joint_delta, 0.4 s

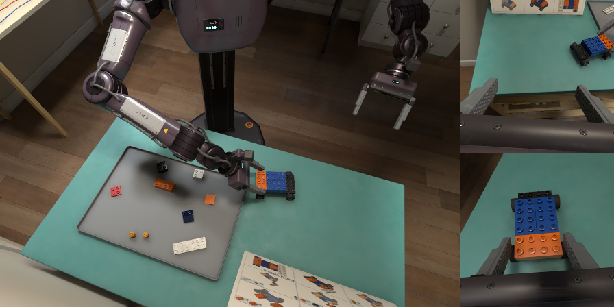R joints 61 32 -74 84 -46 2 -127, 557 34 55, 17 71 -68, 97 -23 0, 72. L joints 22 113 -43 114 -12 25 -96, 493 391 200, 61 -46 -64, -61 -80 0, 110. Torso joints 680. Base. Camera 883 -130 807, -50 10 -86, 20 98 0

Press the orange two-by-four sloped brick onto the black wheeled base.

R523511516529472498531500 L495487516543490444514466 B500500500
